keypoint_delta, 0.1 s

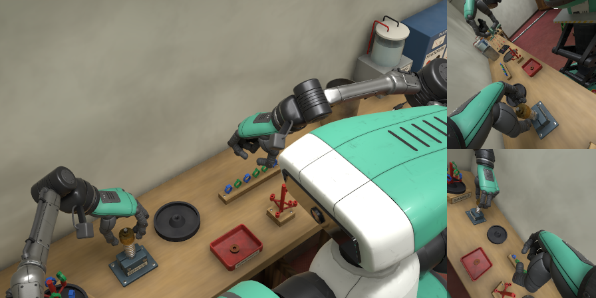R 57 788 769, 0 100 0, -86 0 50, 10, tips 18 29 106, 17 65 108, 6 44 75, -10 40 66, -21 39 59. L -209 900 663, 0 100 -1, -87 0 -49, 34, tips 15 -22 125, 24 -71 125, 6 -71 126, -10 -43 56, -22 -41 51. Base. Camera 1020, 0 70 72, 100 1 0

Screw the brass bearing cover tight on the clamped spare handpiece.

R500500500497500503504500498t500500500i500500500m500500500r500500500l500499499 L501499500520501486483501514t500499500i500500500m500500500r500501503l500501503 B500500500
